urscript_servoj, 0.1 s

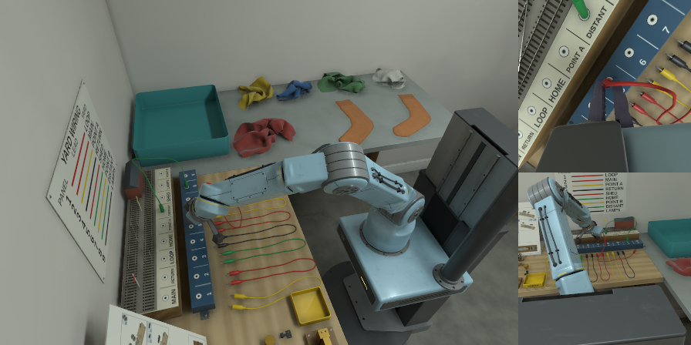R joints -24 42 -38 90 -6 32 33, 695 -78 81, 41 -40 -82, -69 -73 1, 10. Torso joints 449. Base. Camera 620 565 865, -15 -71 -69, -98 20 0
servoj([-0.4129, 0.7337, -0.6644, 1.5751, -0.1034, 0.5538, 0.5749])
rq_move(219)
set_torso([0.449])
set_base([0.000, 0.000, 0.0000])

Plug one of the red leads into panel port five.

servoj([-0.4120, 0.7399, -0.6625, 1.5799, -0.0987, 0.5429, 0.5801])
rq_move(253)
